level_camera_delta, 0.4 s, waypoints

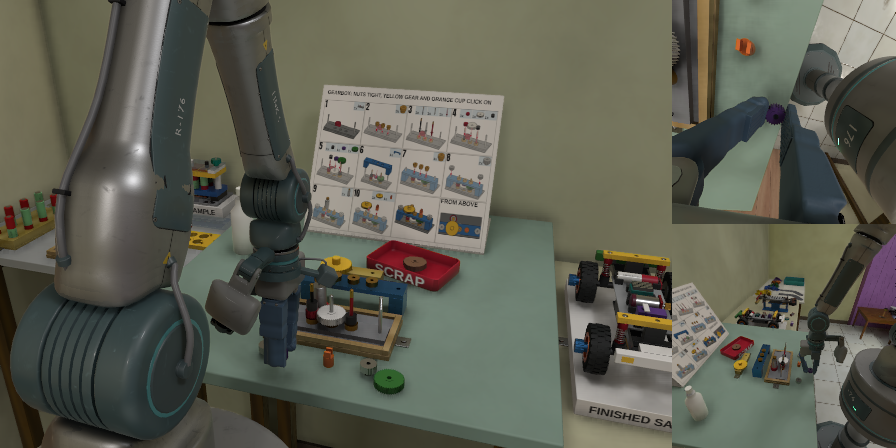R -87 534 729, -3 100 -9, -29 -9 -95, 21. Base. Camera 579, 0 40 91, 100 0 0

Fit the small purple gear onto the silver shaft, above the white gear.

R505420507500500500497 B500500500
